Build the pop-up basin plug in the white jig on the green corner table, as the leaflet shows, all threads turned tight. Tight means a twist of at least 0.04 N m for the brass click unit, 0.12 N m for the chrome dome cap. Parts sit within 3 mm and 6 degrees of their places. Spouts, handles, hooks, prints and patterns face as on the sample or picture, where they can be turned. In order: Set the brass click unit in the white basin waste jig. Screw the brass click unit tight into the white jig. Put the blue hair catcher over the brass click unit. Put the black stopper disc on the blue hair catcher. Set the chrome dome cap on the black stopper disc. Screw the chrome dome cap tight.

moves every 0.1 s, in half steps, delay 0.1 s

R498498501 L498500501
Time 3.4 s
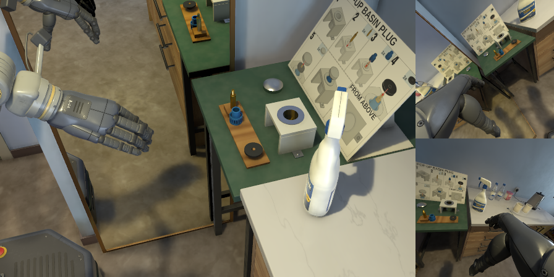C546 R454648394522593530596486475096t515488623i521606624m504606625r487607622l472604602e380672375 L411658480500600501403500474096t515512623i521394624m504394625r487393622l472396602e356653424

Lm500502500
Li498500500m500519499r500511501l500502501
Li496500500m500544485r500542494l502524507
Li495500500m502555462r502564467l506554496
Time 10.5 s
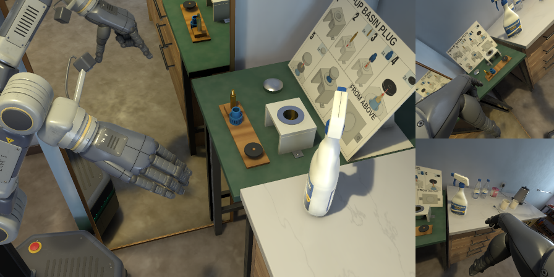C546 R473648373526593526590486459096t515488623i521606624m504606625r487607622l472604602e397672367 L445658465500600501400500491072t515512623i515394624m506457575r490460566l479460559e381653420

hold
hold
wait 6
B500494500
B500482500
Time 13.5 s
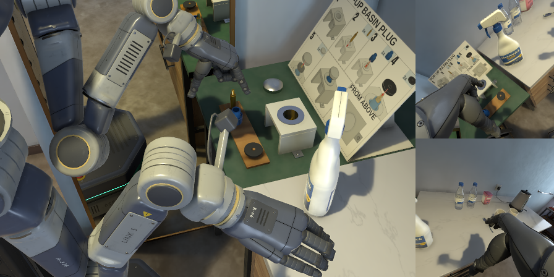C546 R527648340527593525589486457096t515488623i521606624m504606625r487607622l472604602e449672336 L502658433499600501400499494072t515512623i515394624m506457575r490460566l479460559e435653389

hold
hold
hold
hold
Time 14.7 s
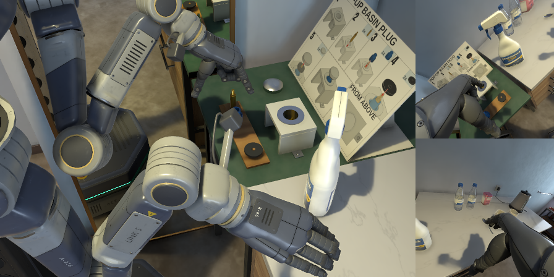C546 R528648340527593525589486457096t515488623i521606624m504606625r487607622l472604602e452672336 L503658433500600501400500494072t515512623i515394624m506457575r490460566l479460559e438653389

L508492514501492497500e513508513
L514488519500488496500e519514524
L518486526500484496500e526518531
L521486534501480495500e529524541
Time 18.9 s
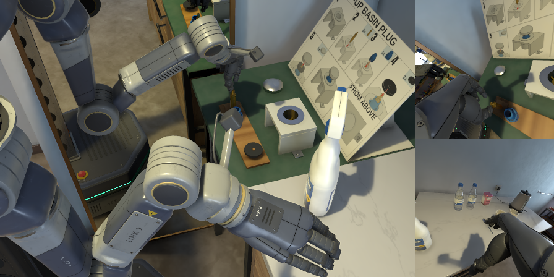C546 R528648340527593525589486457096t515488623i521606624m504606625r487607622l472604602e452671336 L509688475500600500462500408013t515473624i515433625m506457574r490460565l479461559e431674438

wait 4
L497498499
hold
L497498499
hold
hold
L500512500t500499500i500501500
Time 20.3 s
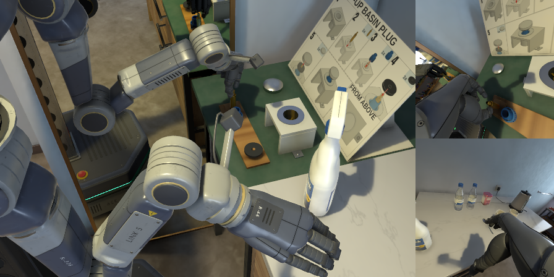C546 R528648340527593525589486457096t515488623i521606624m504606625r487607622l472604602e452671336 L509694475500600500462500408011t515472624i516435625m506457574r490460566l479461560e429675438

L497524499t500493501
L499512498t500497500i500505500m500500501
L499502498500502500500t500496500i500504500r501500500
Lt500498499i500503499
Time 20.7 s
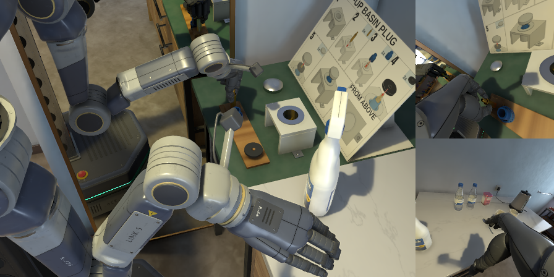C546 R528648340527593525589486457096t515488623i521606624m504606625r487607622l472604602e452671336 L509699475500600500462500407005t515468624i515439626m506457574r490460566l479461560e426675438

L498500501t501493498i501506498m500500498r500500498l500500498
Lt501489496i502510496m500500497r500500497l501500497
Lm500500497
Lt501489497i502510497m500500497r500500497l501499497
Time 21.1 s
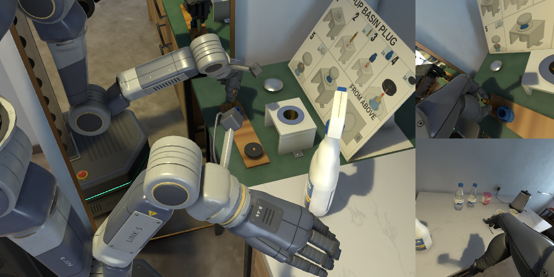C546 R528648340527593525589486457096t515488623i521606624m504606625r487607622l472604602e452671336 L509699475500600500462500408003t515466624i516441625m506457572r490460564l479461557e426675438

L497498499m500500497r500500497
L497494499i501510497m500500497l500500498
L497480499t501490497m500500497r500500497l500500498
L501462497
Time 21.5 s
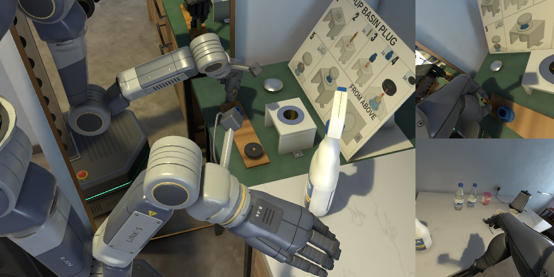C546 R528648340527593525589486457096t515488623i521606624m504606625r487607622l472604602e452671336 L509698475500600500462500408002t515466624i516441625m506456569r490460561l479460555e426675438

L516446488500494500500m500500497r500499497l500499498
L535436476500488500500
L561434461500482500500m500500497l500499498
L577440449500476500500m500500497r499499498
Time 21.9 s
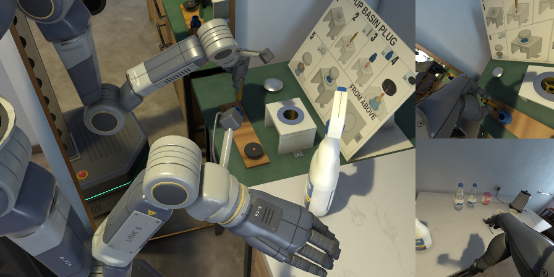C546 R528648340527593525589486457096t515488623i521606624m504606625r487607622l472604602e452671336 L515686472500600500468500405002t515466624i516441625m507456566r490459558l479459552e436674437

L587446443500474500500
L587452443500474500500
L578462448500478500500m500499499r500498499l500499499
L565474456500484500500
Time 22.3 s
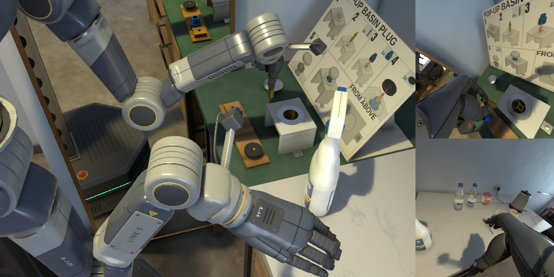C546 R528648340527593525589486457096t515488623i521606624m504606625r487607622l472604602e452671336 L534675459500600501486501401002t515466624i516441625m507456563r490459556l478459551e460665432

L547486469499490498500
L530496480499494498500
L513500490
hold
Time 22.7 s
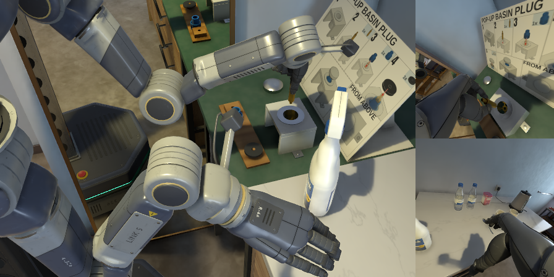C546 R528648340527593525589486457096t515488623i521606624m504606625r487607622l472604602e452672336 L544673453500600501494501400003t515466624i516441625m507455563r490457556l478458550e471656428

L498500501
hold
hold
L498510501
L498522501
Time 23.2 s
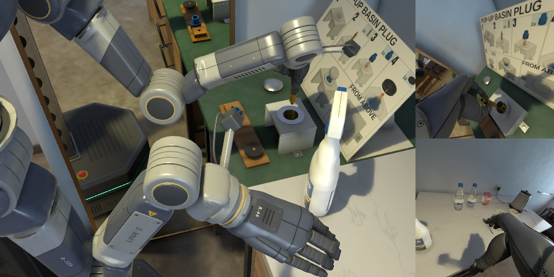C546 R528648340527593525589486457096t515488623i521606624m504606625r487607622l472604602e452672336 L544673453500600500493500400003t515466624i516441625m507455563r490457556l478458550e471656427

L498534504
L498540504
L499542503
L498542501
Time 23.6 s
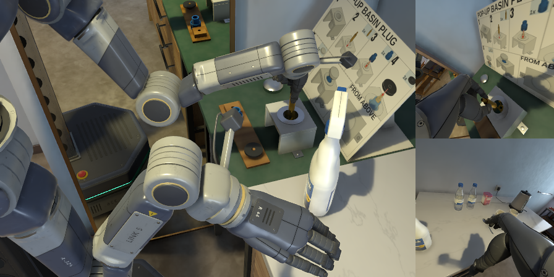C546 R528648340527593525589486457096t515488623i521606624m504606625r487607622l472604602e452672336 L544681453500600500493500400003t515466624i516441625m507455563r490457556l478458550e469658428

L498532501
L497524499
L497514499
L498510501
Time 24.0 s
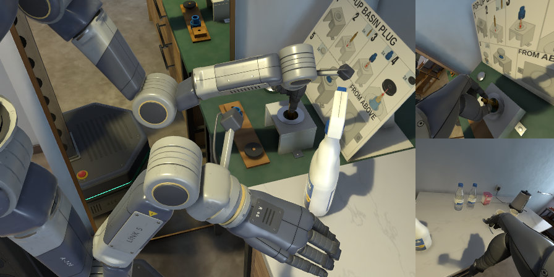C546 R528648340527593525589486457096t515488623i521606624m504606625r487607622l472604602e452672336 L544688453500600500493500400003t515466624i516441625m507455563r490457556l478458550e467660428

L498506501
L498506501
L497502499
hold
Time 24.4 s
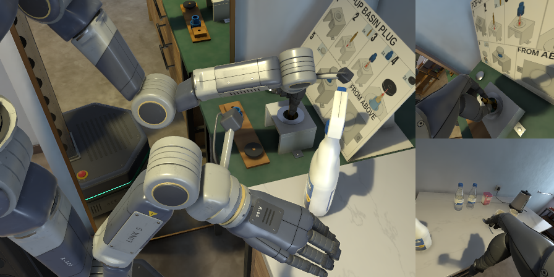C546 R528648340527593525589486457096t515488623i521606624m504606625r487607622l472604602e452672336 L544690454500600500493500400003t515466624i516441625m507455563r490457556l478458550e466660428

hold
hold
L498502501500508500500t501487496i503514495
L499504498500520500500i503515495
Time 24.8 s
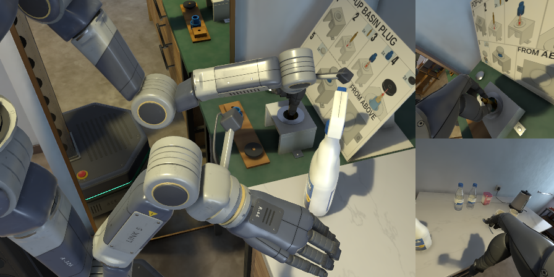C546 R528648340527593525589486457096t515488623i521606624m504606625r487607622l472604602e452672336 L544690453500600500493500400003t515466624i516441625m507455563r490457556l478458550e466660428

L499504498500542500500t501486495
L501500502499564498500t502485495
L501500502499584498500
L501500502500598500500
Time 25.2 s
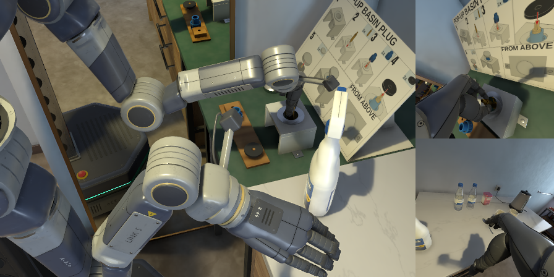C546 R528648340527593525589486457096t515488623i521606624m504606625r487607622l472604602e452671336 L544691453500600500456500410003t514466624i517442625m507455563r490457556l478458550e460665431

L500500500500604500500
L500500500500606500500
L500500500499606498500
L500500500499606498500
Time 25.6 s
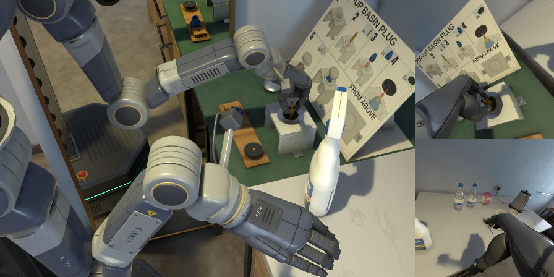C546 R528648340527593525589486457096t515488623i521606624m504606625r487607622l472604602e452671336 L544691453499600500405499467003t514467624i517442625m507455563r490457556l478458550e449670438

L500500500502606499500t503484495i501513495
L500500500502606499500
L500500500500606500500
L500500500498606501500
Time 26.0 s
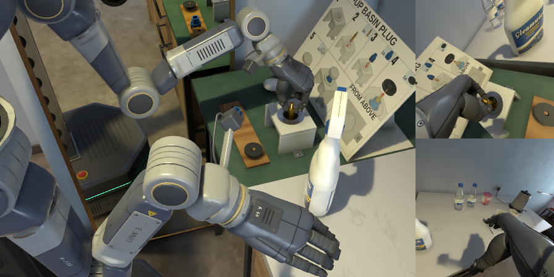C546 R528648340527593525589486457096t515488623i521606624m504606625r487607622l472604602e452671336 L545691453500600501410500545003t517467624i516442625m507455563r490457556l478458550e454668445

L497500499498606501500
L497500499500606500500
L497500499500606500500
L497500499501604502500
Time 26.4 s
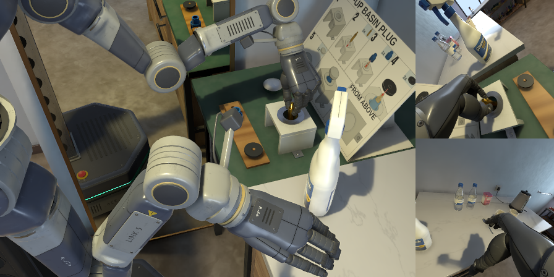C546 R528648340527593525589486457096t515488623i521606624m504606625r487607622l472604602e452671336 L545691453501600500469500595003t518466624i516442625m507455563r490457556l478458550e468658455

L498500501501594502500
L498498501499576503500t498485495
L496498500501544502500
L496498500501516502500
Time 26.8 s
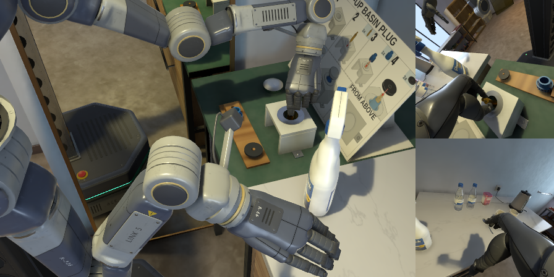C546 R528648340527593525589486457096t515488623i521606624m504606625r487607622l472604602e452672336 L545691453500600499531500595002t518465624i516441625m507455563r490457556l478458550e483640460

hold
Lt497487495i503516494
Lt498490497i502512496
L497500499503504501500t500497499i501504499
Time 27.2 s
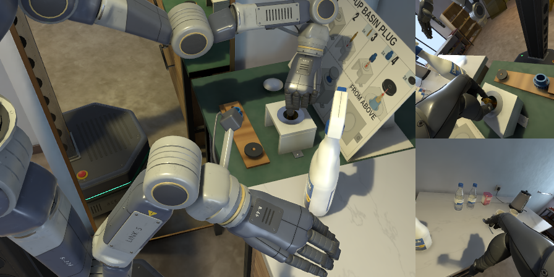C546 R528648340527593525589486457096t515488623i521606624m504606625r487607622l472604602e452672336 L545691453500600499534501594002t517465624i516441625m507455563r490457556l478458550e484638460

L497500499503502501500t501501500i500499500
L497500499501474502500t500502500i499498500
L497500499501440502500t500503500i499497500
L496498500501414502500
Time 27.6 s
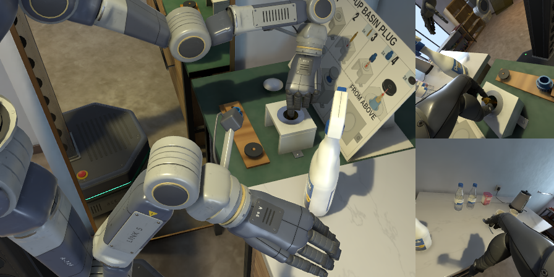C546 R528648340527593525589486457096t515488623i521606624m504606625r487607622l472604602e452671336 L545691453500600500521500598005t518467624i515438626m507455563r490457556l478458550e483640460

L496498500500398500500t500502500
L496498500500392500500t499501500m500500502r500501502l500501501
L496498498500392500500t498501500i500499500m500503504r500504503l501502505e428566448
L499498498500392500500t498501500m500501507r500502506l500502504
